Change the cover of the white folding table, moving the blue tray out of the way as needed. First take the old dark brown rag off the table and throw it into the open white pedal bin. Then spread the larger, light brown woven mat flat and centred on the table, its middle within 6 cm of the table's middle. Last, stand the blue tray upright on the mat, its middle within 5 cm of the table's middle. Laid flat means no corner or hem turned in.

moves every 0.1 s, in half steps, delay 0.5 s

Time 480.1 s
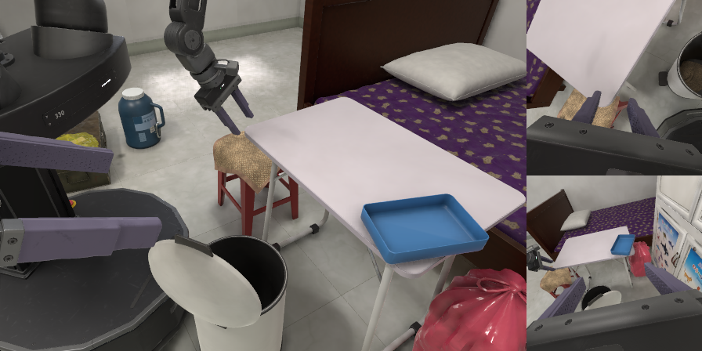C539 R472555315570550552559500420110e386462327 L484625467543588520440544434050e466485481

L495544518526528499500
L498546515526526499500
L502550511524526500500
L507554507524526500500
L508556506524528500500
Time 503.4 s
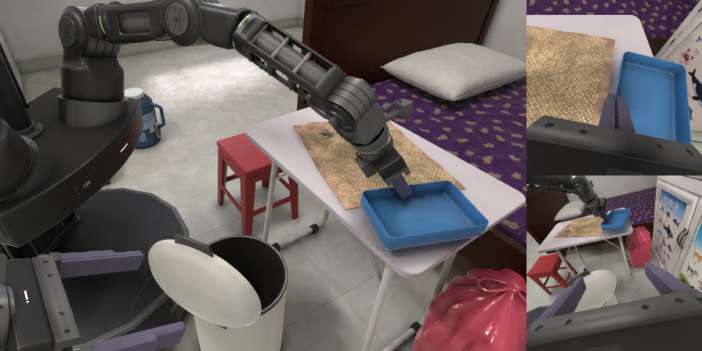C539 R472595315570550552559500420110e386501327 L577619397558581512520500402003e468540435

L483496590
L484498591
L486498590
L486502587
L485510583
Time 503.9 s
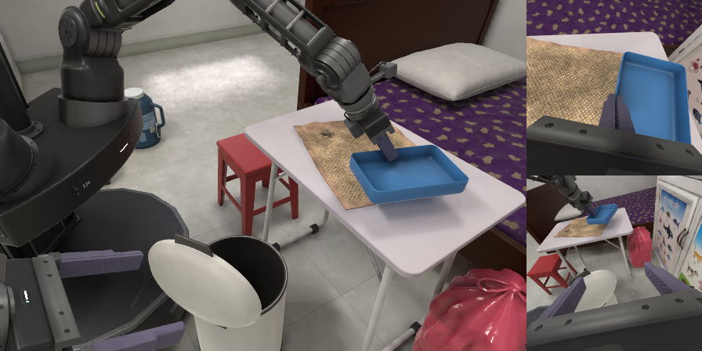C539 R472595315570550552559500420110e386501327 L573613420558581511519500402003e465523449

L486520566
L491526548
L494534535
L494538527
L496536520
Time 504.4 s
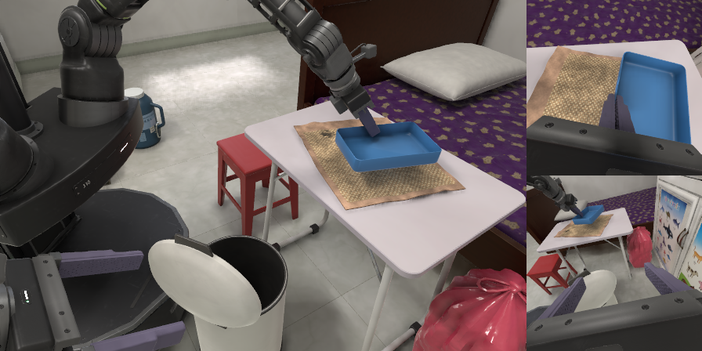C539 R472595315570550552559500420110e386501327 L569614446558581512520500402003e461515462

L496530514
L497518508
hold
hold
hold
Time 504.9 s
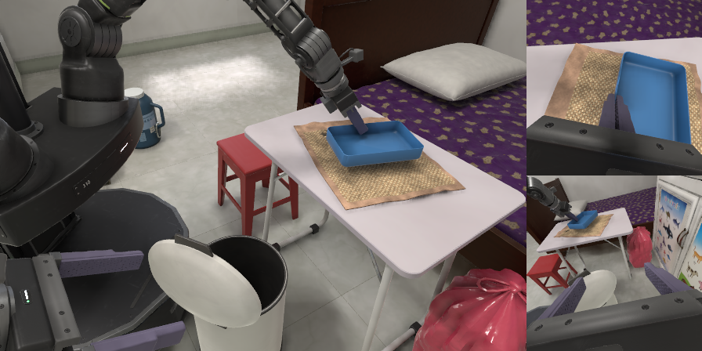C539 R472595315570550552559500420110e386501327 L567623455557581512520500402003e463517464

L500498503500500500538
hold
hold
hold
hold
hold
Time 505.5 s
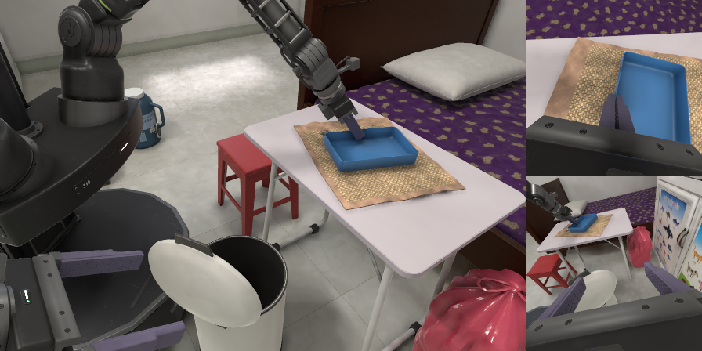C539 R472595315570550552559500420110e386501327 L567626456557581512520500402003e463518463

hold
hold
hold
hold
hold
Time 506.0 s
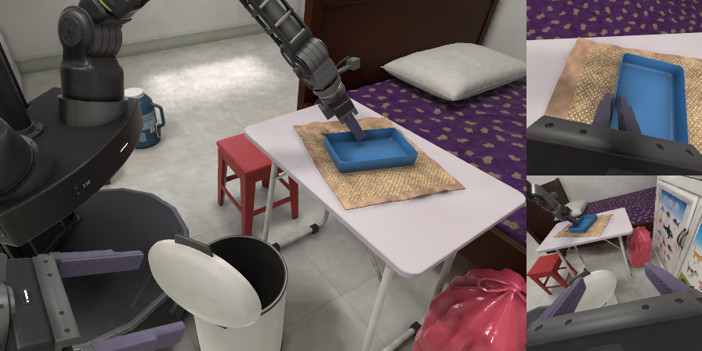C539 R472595315570550552559500420110e386501327 L567626457557581512520500402024e463518463

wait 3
L497486500
L497466500
L494444500
L493428501e471468518
L486418499499500499510
L472418501
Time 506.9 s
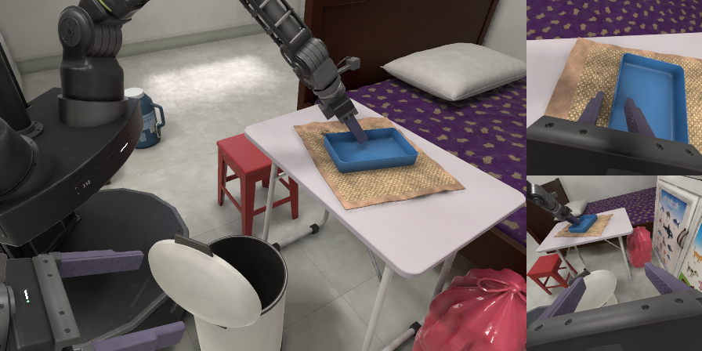C539 R472595315570550552559500420110e386501327 L567626457557581512520500402041e463517464

L454422503
L437426505501500499500
L426430507
L423434507500500497500
L424436508
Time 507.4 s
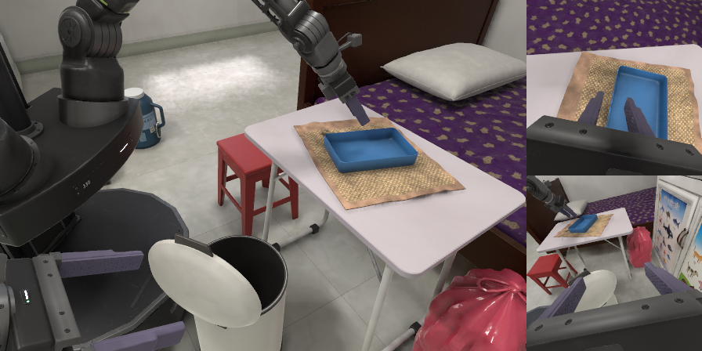C539 R472595315570550552559500420110e386501327 L564606456558580511520500402046e454508469

L430440508500498500500
L442452506500498500500
L459466505
L477480501500500500500
L490492501
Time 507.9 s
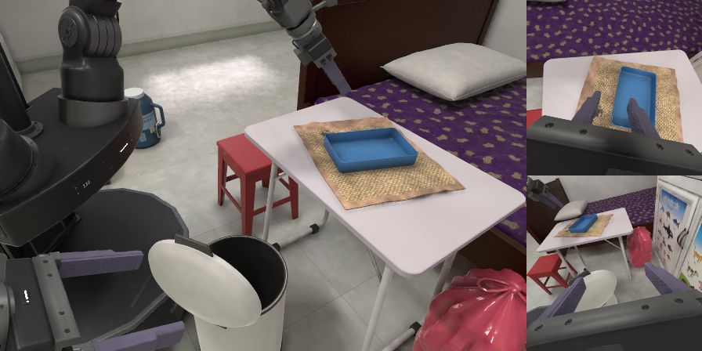C539 R472595315570550552559500420110e386501327 L544586458560579512519500402051e433495479

hold
hold
hold
hold
hold
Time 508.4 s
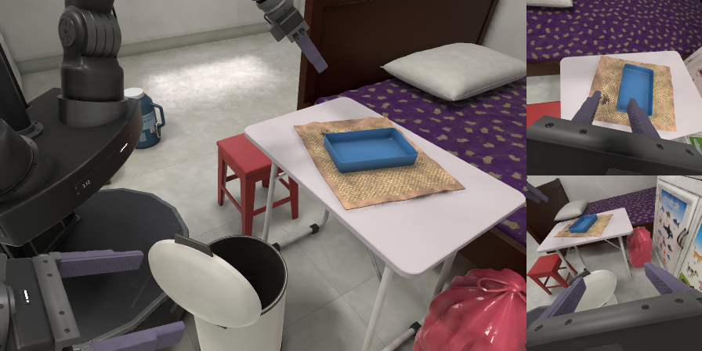C539 R472595315570550552559500420110e386501327 L535578459561579512520499402051e423493485

hold
hold
hold
hold
hold
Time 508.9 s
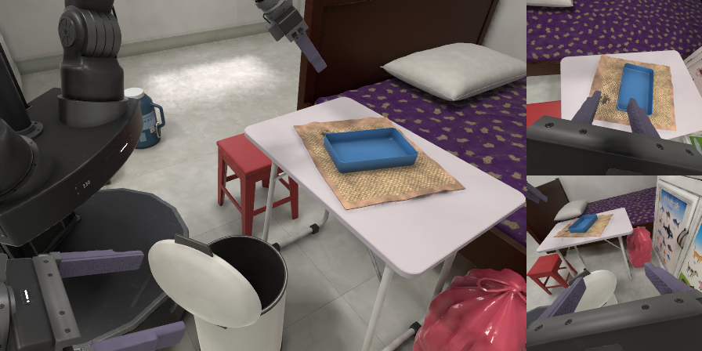C539 R472595315570550552559500420110e386501327 L535578459561579512520500402051e423493485

hold
hold
hold
hold
hold
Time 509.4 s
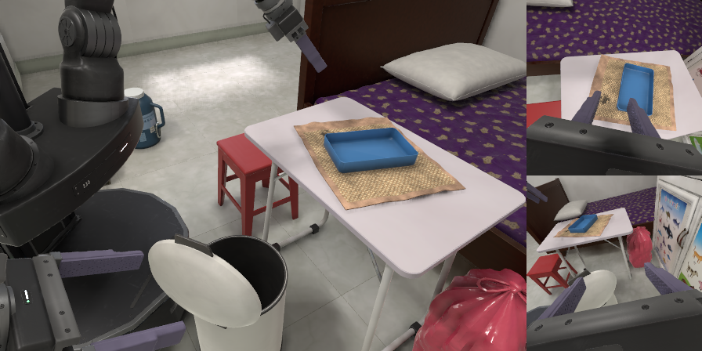C539 R472595315570550552559500420110e386501327 L535578459561579512520500402051e423493485

done
